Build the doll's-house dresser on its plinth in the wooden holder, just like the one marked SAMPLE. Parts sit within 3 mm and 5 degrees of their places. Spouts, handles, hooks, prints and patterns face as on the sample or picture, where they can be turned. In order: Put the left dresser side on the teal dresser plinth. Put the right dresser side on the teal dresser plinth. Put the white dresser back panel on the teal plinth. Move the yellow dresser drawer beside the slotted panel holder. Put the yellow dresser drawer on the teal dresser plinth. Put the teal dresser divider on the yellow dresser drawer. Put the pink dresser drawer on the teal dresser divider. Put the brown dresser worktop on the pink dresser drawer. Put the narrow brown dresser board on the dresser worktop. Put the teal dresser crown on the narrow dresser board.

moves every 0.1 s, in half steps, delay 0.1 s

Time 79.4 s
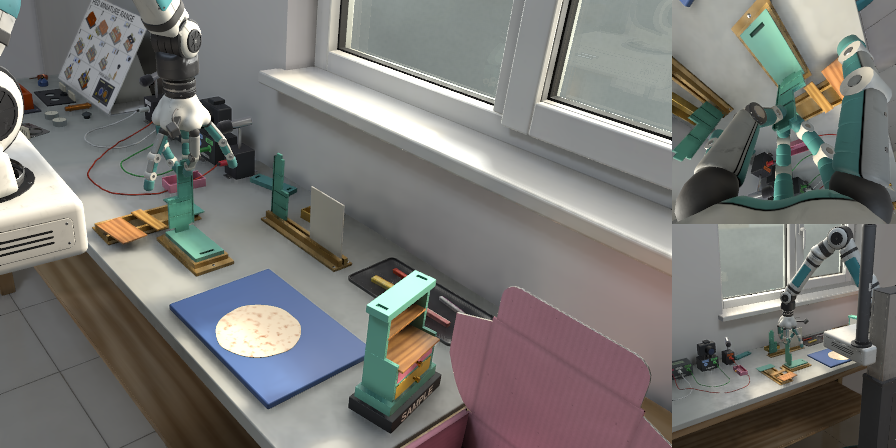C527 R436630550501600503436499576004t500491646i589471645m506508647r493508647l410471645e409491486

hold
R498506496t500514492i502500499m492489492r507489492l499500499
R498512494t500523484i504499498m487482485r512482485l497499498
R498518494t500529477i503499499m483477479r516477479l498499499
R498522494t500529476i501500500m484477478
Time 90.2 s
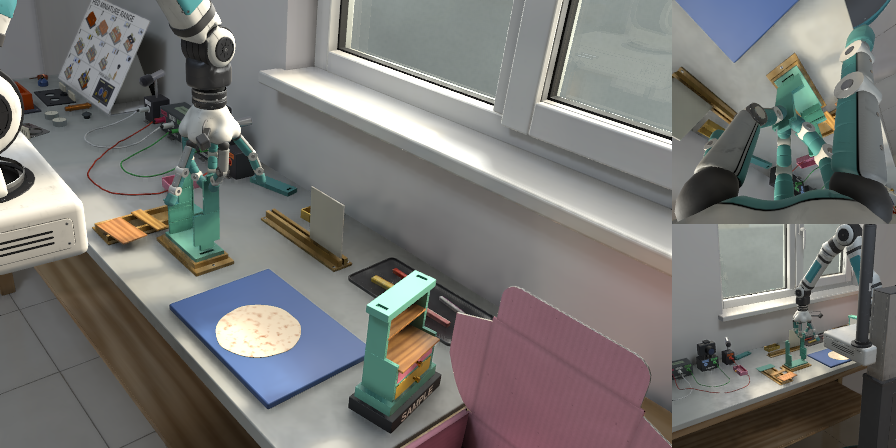C527 R452628529499600499436500577004t500492646i597469642m507509646r494509647l411471645e414488476

R500508498r507491494
R500506498
R500504498
R498504498
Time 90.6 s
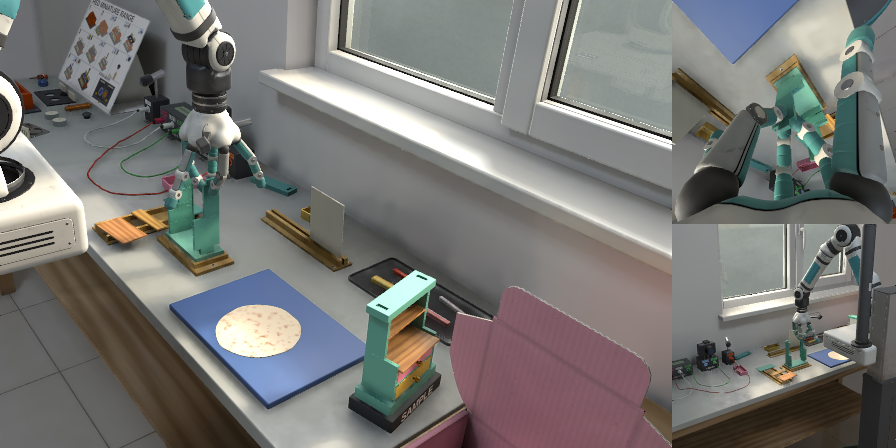C527 R452630530499600498436501577004t500492646i597469642m507509646r494509646l411471645e415489478

R498504496
hold
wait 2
R498506496t500518489i504498497m491487491r510485489l497499499
R498510496t500527479m486479483r515478481
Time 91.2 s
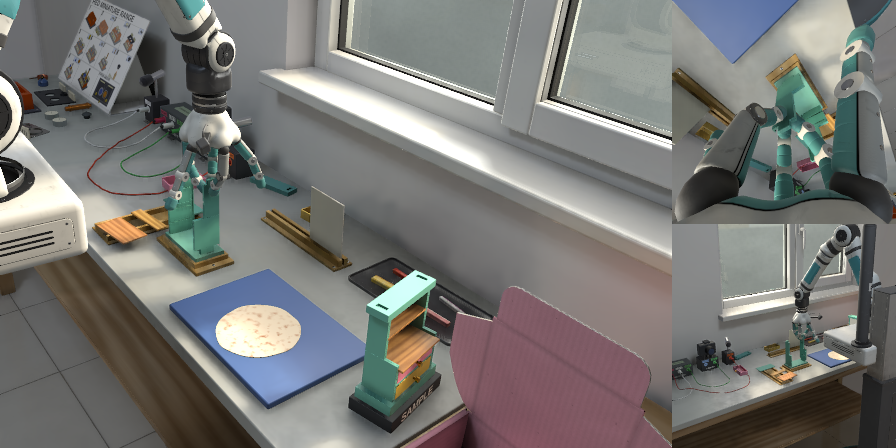C527 R452630530500600498436501577004t500492646i597469642m507509646r494509646l411471645e415489478

R498516496t500529476m485478480r517477478l499499500
R498520494i503499498l502500501
R496524494i502500499m485478481
R497528492m484478481r515477480
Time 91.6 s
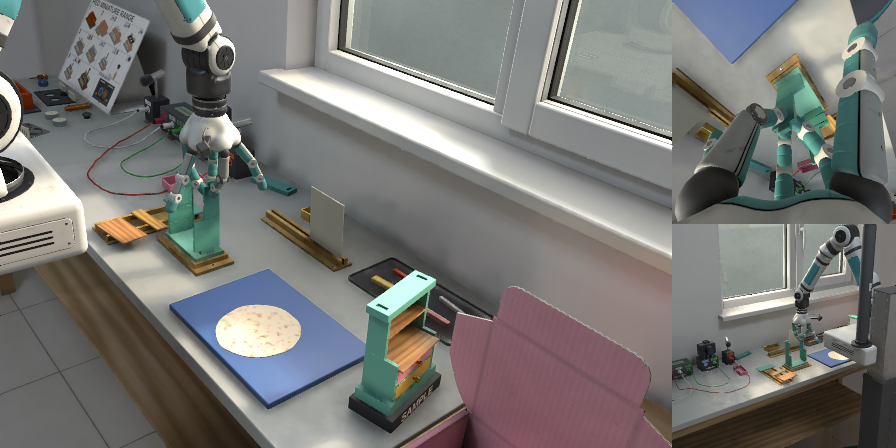C527 R452632530500600499436501577002t500493645i599468641m506508645r495509646l409470644e415489479

R498524494
R498512494
R498508496
hold
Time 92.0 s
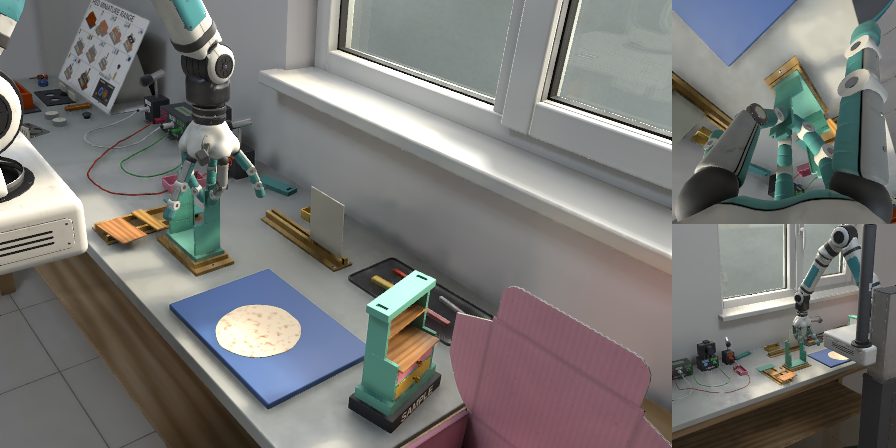C527 R451635529500600499436501577002t500494645i600468640m506509646r496509646l410471645e417490481

hold
R498504496
R498500496
hold
Rm484477479l501501500
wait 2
Rt500500496m505506501r495506501
Rt500489499
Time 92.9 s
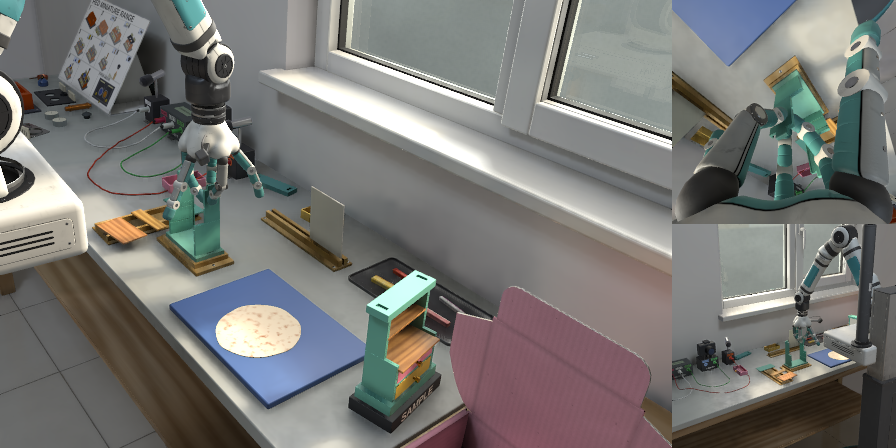C527 R451635529500600498436501577003t500493645i600468640m506509646r495509646l411471645e417490481

Rt500489499m505506500r495506500
Rt500488499m505507500r495507500
Rt500491502m505507500r495506500
Rt500495503m503504501r496504501
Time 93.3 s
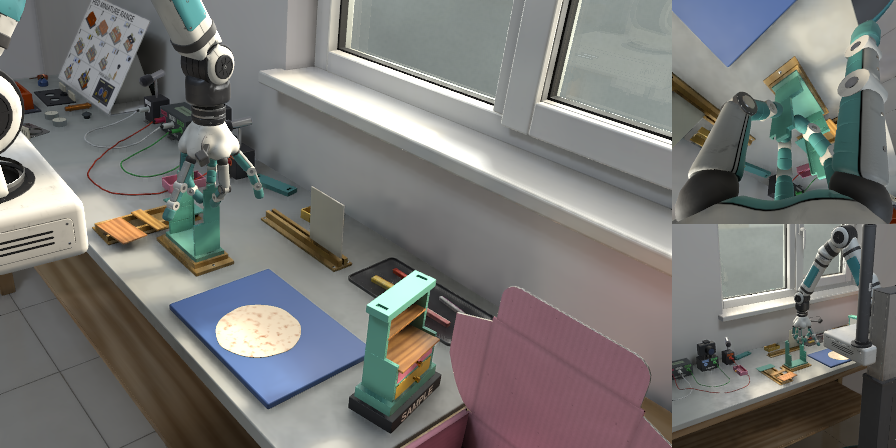C527 R451635529499600498436501577021t500482643i600468640m511515646r490515646l411471645e417490481

Rt500498503m501501501r498501501
Rm499499500
Rm499499500
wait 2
R500488498i513496489r501499500l476492484
